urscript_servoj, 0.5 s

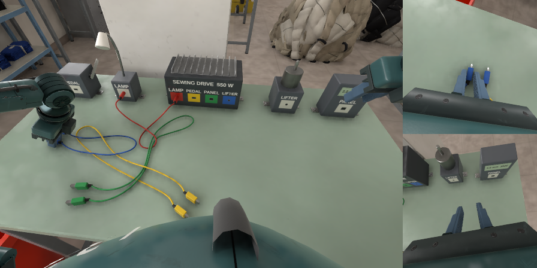R joints 58 60 -37 116 67 -93 34, 498 -295 1010, 50 7 -86, 15 -99 0, 30. L joints 92 69 -113 101 63 -88 131, 422 483 836, -2 50 -87, 100 6 1, 17. Torso joints 349. Base. Head 7 48. Camera 107 10 1275, 66 8 -74, 12 -99 0
servoj([1.0062, 1.0461, -0.6478, 2.0193, 1.1622, -1.6309, 0.5850]) # right
rq_move(184) # right
servoj([1.6116, 1.2019, -1.9691, 1.7558, 1.0928, -1.5378, 2.2785]) # left
rq_move(216) # left
set_torso([0.349])
set_base([0.000, 0.000, 0.0000])
set_head([0.1220, 0.8393])

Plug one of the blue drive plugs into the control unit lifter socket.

servoj([1.0050, 1.0473, -0.6472, 2.0205, 1.1627, -1.6300, 0.5852]) # right
servoj([1.6337, 1.2133, -1.9533, 1.7773, 1.0998, -1.5694, 2.2623]) # left
rq_move(255) # left
set_base([0.000, 0.000, -0.0002])
